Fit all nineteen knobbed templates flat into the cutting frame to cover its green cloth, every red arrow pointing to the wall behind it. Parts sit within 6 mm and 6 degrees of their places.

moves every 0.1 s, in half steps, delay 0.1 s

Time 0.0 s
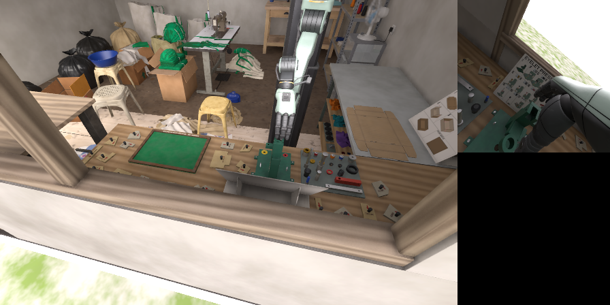C544 R561645441500600500485500401115t519487648i527625649m505626650r484626645e584657517

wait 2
Ri501500500m501500500r500488501
Ri502500500m502500500r500451492
Ri503500500m502500500r502430465
Rm502500500r503442438
Rr503474446
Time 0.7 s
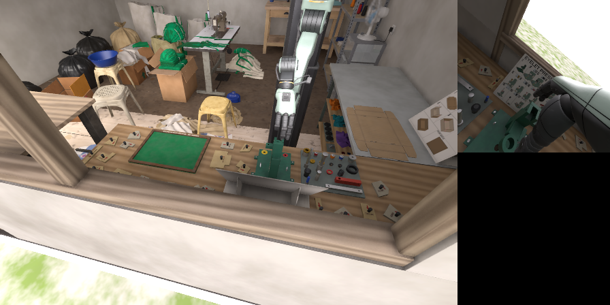C544 R561645441500600500485500401115t519487648i530625649m507626650r484561623e584657517

hold
Rr500500492
Ri500499500
R512504500500498500500t500504501i500494501m500496500
R532512502500492500500t500507501i500491501m500493500
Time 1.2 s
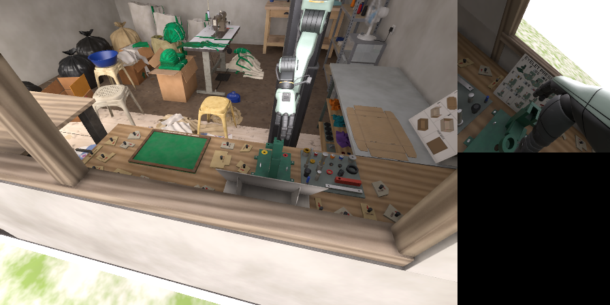C544 R561645441500600500485500401115t519487647i530624649m508626650r486548580e584657517

R558520503500486500500t500509501i500489500m500490500
R583530503500480500500t500510500i500490500m500490500
R595534504500476500500t500510500i500490500m500489500
R597536504500476500500t500511500i500490500m500489500
R582532505500480498500t500511500i500489500m500489500
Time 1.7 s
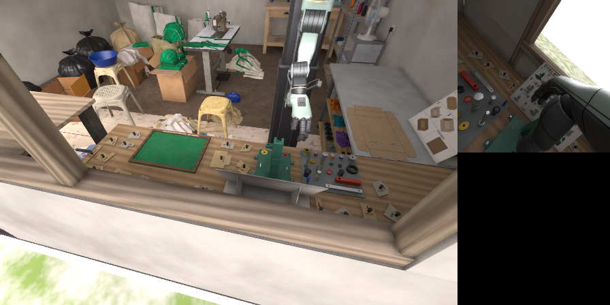C544 R581653442499600500502500400087t520502649i530607650m508610650r486548580e592662522

R564524504500484498500t500511500i500489500m500490500
R538514501500488498500t500511500i500490500m500490500
R514506501t500510500i500490500m500489500
Rt500510500i500489500m500489500
Rt500509500i500489500m500489500
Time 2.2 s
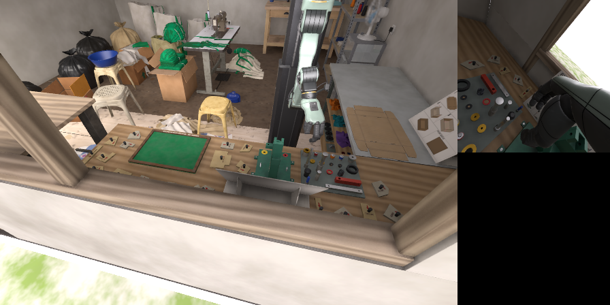C544 R593657443500600500513500401053t520519649i530590650m508592650r486548580e598664527

Rt500509500i500495500m500489500
Rt500510500i500495500m500495500
Rt500503500i500496500m500495500
Rt500504500
Rt500502499r500500499
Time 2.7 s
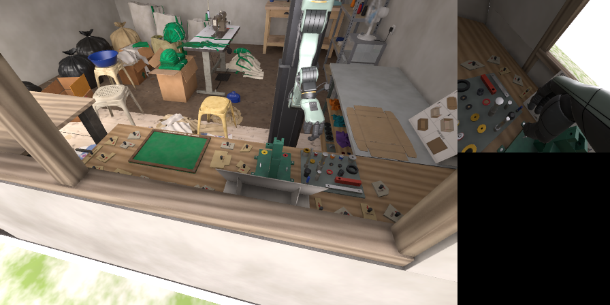C544 R593657443500600500513500401030t520531649i530579650m508580650r486548580e598664527

R505500497500502500500t500509498i500496499m500496499r500500497
R515502483498504500500t500501500i501500500m500499500r500500499
R531504467498508502500t500502500i500499500m500498500
R548508450500514500500t500498501i500502500m500501500r500500502
R561510434500518500500r500500501
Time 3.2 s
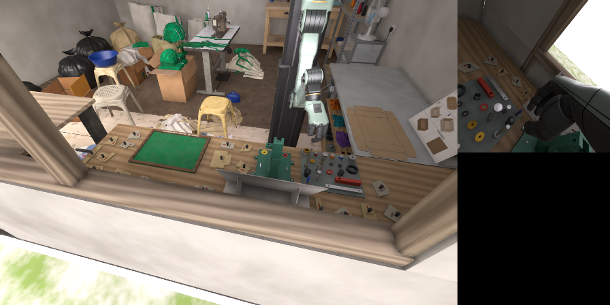C544 R598658437500600500508500400022t520535648i531577650m508577650r487548579e600664525

R570512421500522500500
R577512417500524500500
R579514415498526500500
R579514415498528502500
R579512415498528502500
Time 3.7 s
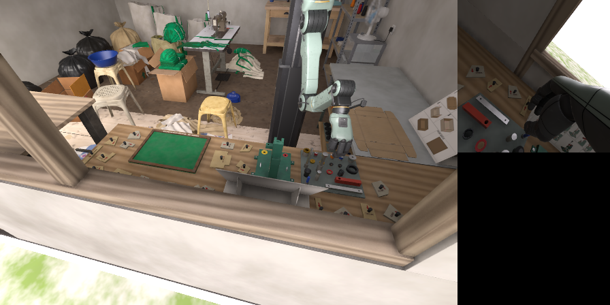C544 R618662415500600501485501401024t520534649i530578650m508578650r487548580e610659513

R577512417496528499500
R574512418496528499500
R571510424498528500500
R564510431498526500500
R559510436496524501500
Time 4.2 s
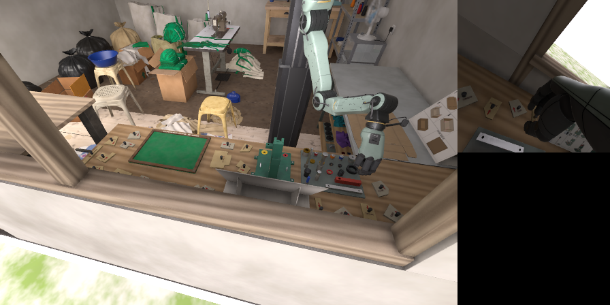C544 R639665393500600501459501409024t520534649i531578650m508578650r487548580e624646498

R554508441496522501500
R546506450498520500500
R539506456498518500500
R536506458498516500500
R534506462498514500500
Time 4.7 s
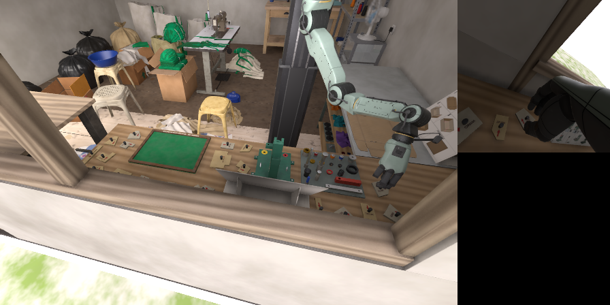C544 R652667378500600501443500418024t520534649i531578650m508578650r487548580e636630485

R529504465498514500500
R518502479
R507500493498504500500
hold
R498498500
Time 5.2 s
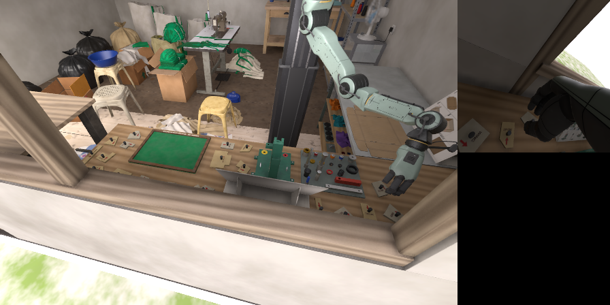C544 R658668372500600500436500423024t520534649i531578650m508578650r487548580e641617478

hold
R498506500
R500518500e498518500
R500532500e500534500
R500544500e500542500
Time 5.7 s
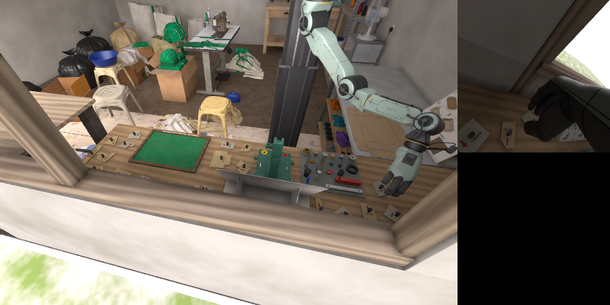C544 R657671372500600500436500423024t520534649i531578650m508578650r487548580e641618478

R500550500e498542500
R500546500e498542500
R500542500e498542500
R500540500e498542500
R500542500e498542500
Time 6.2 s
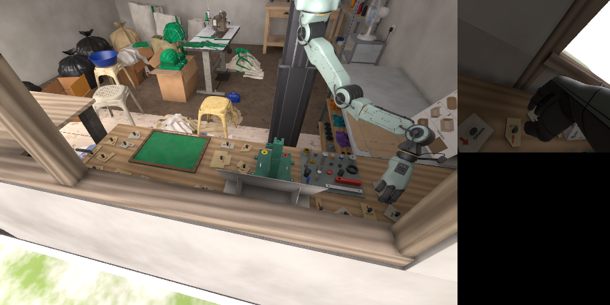C544 R657684372500600500436500423024t520534649i531578650m508578650r487548580e641630478

R500540500e498542500
R500538500e498540500
R500538500e498540500
R500540500e498542500
R498536500e498542500
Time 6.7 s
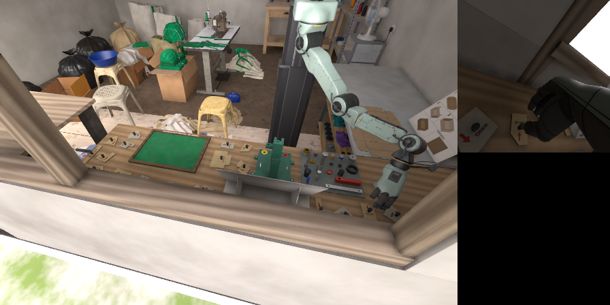C544 R657695372500600500436500423024t520534649i531578650m508578650r487548580e641641478

R500526500e500538500
R500512500
hold
hold
hold
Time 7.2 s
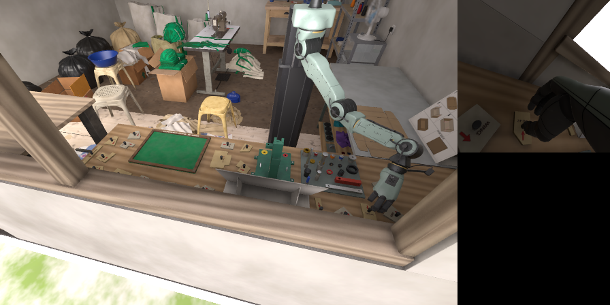C544 R657700372500600500436500423024t520534649i531578650m508578650r487548580e641648478

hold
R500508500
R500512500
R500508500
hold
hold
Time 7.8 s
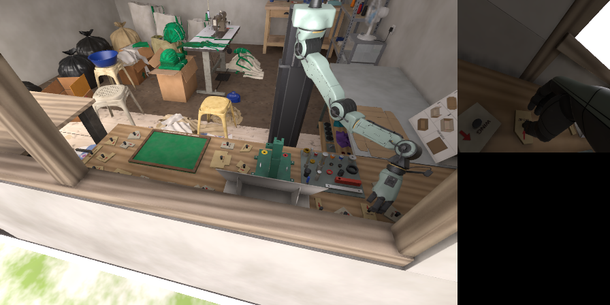C544 R657701372500600500436500423024t520534649i531578650m508578650r487548580e641648478

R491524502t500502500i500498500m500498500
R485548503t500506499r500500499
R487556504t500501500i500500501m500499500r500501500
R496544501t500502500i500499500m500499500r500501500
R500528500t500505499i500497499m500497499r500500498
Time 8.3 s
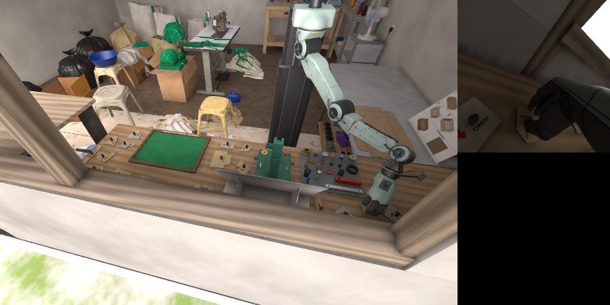C544 R655710373500600500436500423019t520538648i531577650m508576650r486548579e640651479

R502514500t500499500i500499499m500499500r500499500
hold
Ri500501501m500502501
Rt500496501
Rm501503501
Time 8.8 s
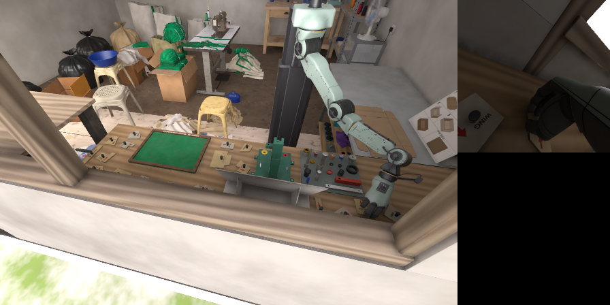C544 R655713373500600499436500423017t519539648i531576650m508574649r487548579e640650479

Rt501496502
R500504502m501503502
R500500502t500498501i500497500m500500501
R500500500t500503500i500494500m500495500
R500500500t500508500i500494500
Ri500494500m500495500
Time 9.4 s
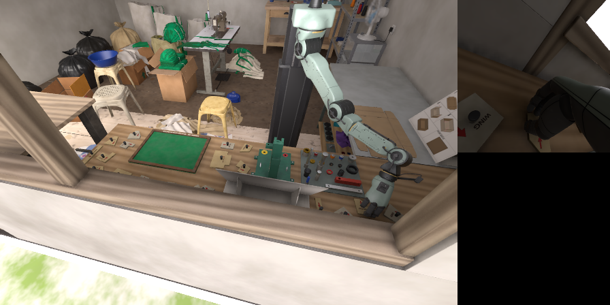C544 R655712373500600500436500423018t520537649i531573650m509574650r487548579e640651479

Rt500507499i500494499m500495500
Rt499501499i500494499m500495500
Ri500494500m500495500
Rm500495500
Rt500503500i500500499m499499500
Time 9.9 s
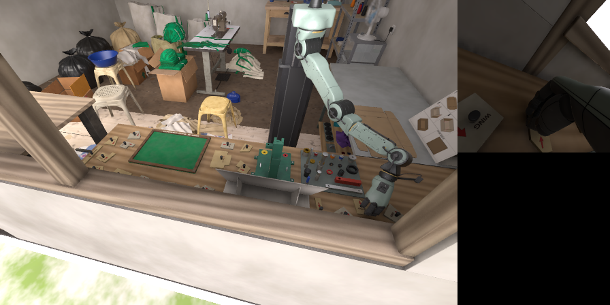C544 R655712373500600500436500423002t519544649i531564650m509566650r487548579e640651479

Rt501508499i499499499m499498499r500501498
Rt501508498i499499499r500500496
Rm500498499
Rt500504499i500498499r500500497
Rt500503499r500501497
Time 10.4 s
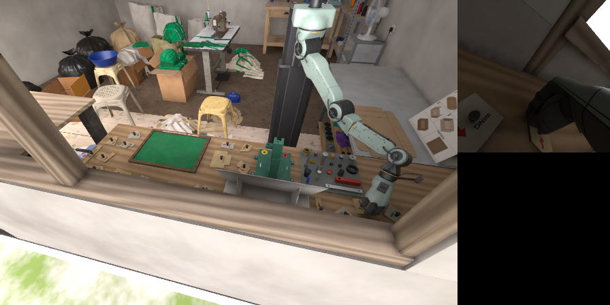C544 R655712373500600500436500423000t520549648i530562650m508563649r487548576e640651479

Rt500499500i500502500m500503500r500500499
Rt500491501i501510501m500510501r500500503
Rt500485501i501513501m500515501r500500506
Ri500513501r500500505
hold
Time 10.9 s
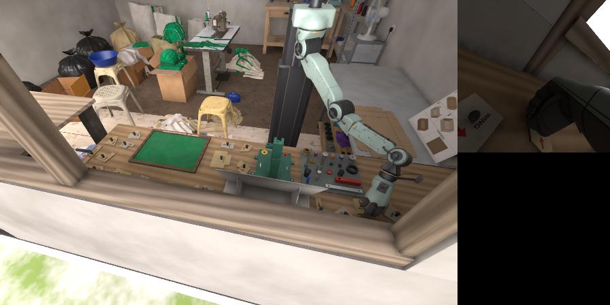C544 R655712373500600500436500423011t520542648i531571650m508572650r487548577e640651479

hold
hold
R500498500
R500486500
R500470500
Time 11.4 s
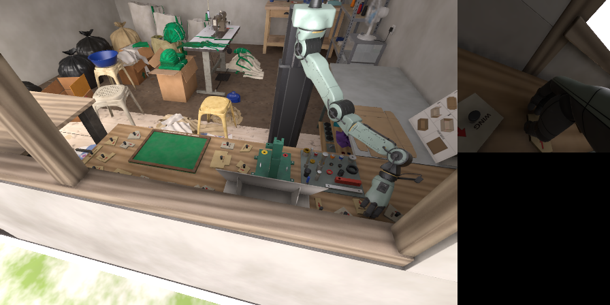C544 R655712373500600500436500423025t520534649i531578651m508578650r487548580e640651479

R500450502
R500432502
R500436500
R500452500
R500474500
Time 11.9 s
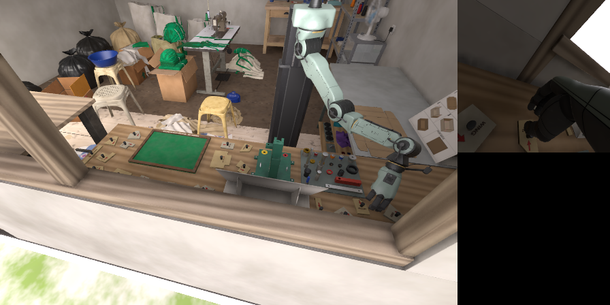C544 R655697373500600499436499423025t520534649i531578651m508578650r487548580e640651479

R500492500
hold
hold
R492484500
R483466503
R477454504
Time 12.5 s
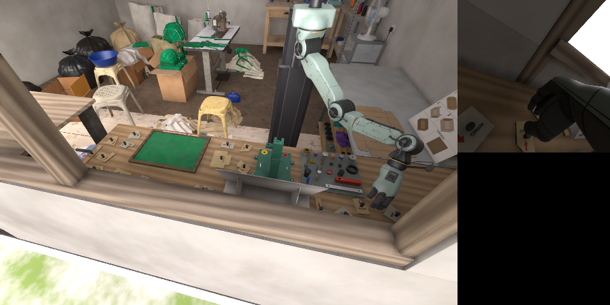C544 R655694373500600500436499423025t520534649i531578651m508578650r487548580e640650478

R475448505
R477454502
R484468501502498500500
R494484501
hold
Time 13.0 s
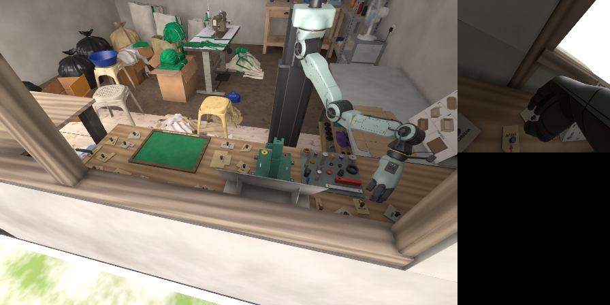C544 R649682374500600500436500423025t520534649i531578651m508578650r487548580e637650478

R500500502
hold
R500500500
R500502500500502500500
R501514504500510500500
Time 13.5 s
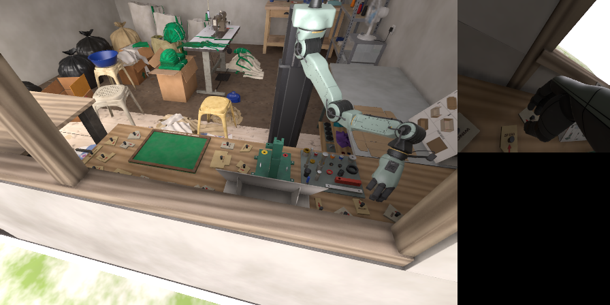C544 R649681374500600500436500423025t520534649i531578651m508578650r487548580e637650477

R502528509500518500500
R504544513500528500500
R503558517500534500500
R503558519500536500500
R503552517500534500500
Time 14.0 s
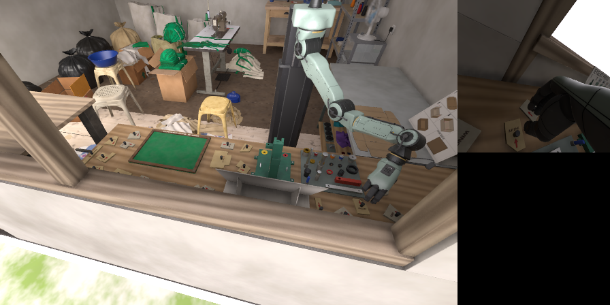C544 R649691377500600500422500437025t520534649i531578651m508578650r487548580e640649478

R502540513500526500500
R500528508500518500500
R499514504
hold
hold
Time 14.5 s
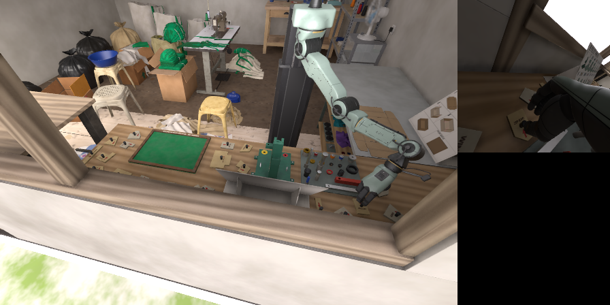C544 R650701380500600500410500456025t520534649i531578651m508578650r487548580e642645477

hold
R500516502t500501500i500498499
R502532502t500505499i500496499m500498499r500500499
R502542502t500502500i500498500m500499500r500500501
R500542500t500501500r501500500
